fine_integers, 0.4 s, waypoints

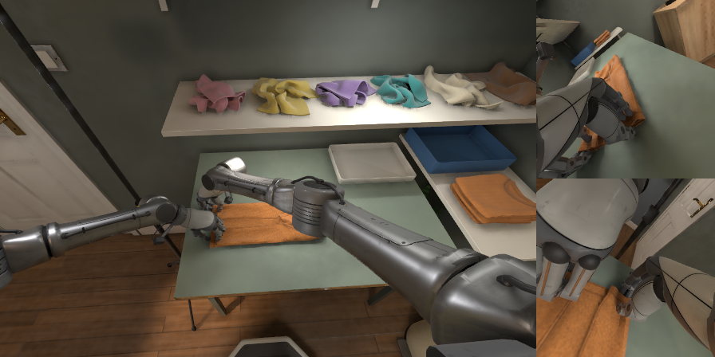R 629 176 817, -1 -8 -100, 12 99 -8, 16, tips 16 34 134, 25 67 135, 6 65 135, -11 64 132. L 512 170 819, 1 -12 -99, -7 99 -12, 20, tips 15 -29 135, 24 -66 135, 7 -65 135, -11 -65 131. Base. Camera 133 -1 1575, 65 -4 -76, -6 -100 0
62923,17624,81714,-1866,-31305,1194,1566,1586,3401,13381,2476,6693,13534,647,6481,13534,-1114,6389,13173,51244,16951,81925,-1114,31315,-1831,2036,1494,-2897,13486,2445,-6586,13528,686,-6521,13517,-1109,-6480,13146,0,0,0

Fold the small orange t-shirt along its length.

62843,17426,81638,-1867,-31281,1179,374,1707,3944,13410,2482,5909,13545,648,5705,13550,-1113,5413,13180,51218,16645,81669,-1116,31292,-1892,278,1678,-3933,13443,2450,-5823,13543,687,-5731,13526,-1108,-5581,13154,16,-55,5
